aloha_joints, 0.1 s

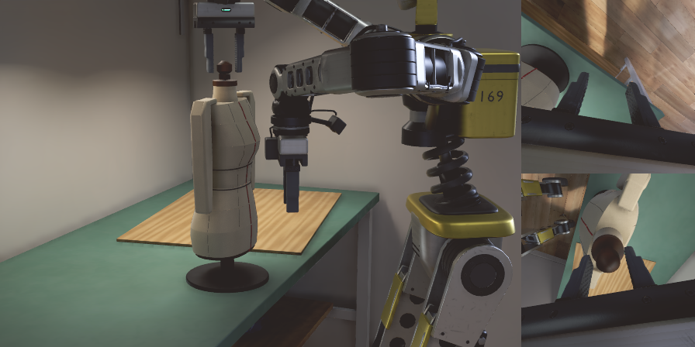R joints 122 7 -95 72 -60 99 -35, 435 14 431, 0 0 -100, 98 20 0, 44. L joints 103 59 -107 133 -89 81 -107, 320 200 206, 0 0 -100, 0 100 0, 52. Torso joints 455. Base. Camera 428 1486 524, -4 -98 -20, -100 4 0
[1.794, 1.022, -1.872, 2.315, -1.557, 1.410, -1.863, 0.47, 2.129, 0.119, -1.655, 1.253, -1.039, 1.725, -0.619, 0.40, 0.455, 0.000, 0.000, 0.000]

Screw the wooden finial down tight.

[1.795, 1.022, -1.871, 2.315, -1.555, 1.412, -1.863, 0.47, 2.088, 0.121, -1.591, 1.251, -1.091, 1.764, -1.087, 0.40, 0.454, 0.000, 0.000, 0.000]
